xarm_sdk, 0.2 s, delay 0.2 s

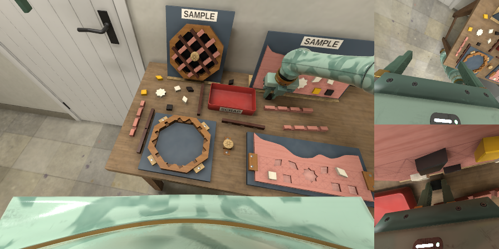R 573 -356 20, 17 -4 -98, -17 -99 1, 23. L 511 414 398, 0 0 -100, 0 -100 0, 110. Base. Head 0 60. Camera 106 0 584, 50 0 -87, 0 -100 0
right.set_servo_cartesian([573.1, -355.6, 20.4, 179.3, -10.0, -9.5])
right.set_gripper_position(178)
left.set_servo_cartesian([511.0, 413.8, 398.4, 179.9, 0.2, 0.0])
left.set_gripper_position(850)
base.move(0.0, 0.0, 0.0)
head.move(0.0, 60.2)

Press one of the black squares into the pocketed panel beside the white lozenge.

right.set_servo_cartesian([570.7, -355.5, 33.9, 179.2, -9.5, -9.5])
right.set_gripper_position(4)
left.set_servo_cartesian([511.2, 413.6, 398.4, 179.9, 0.2, 0.0])
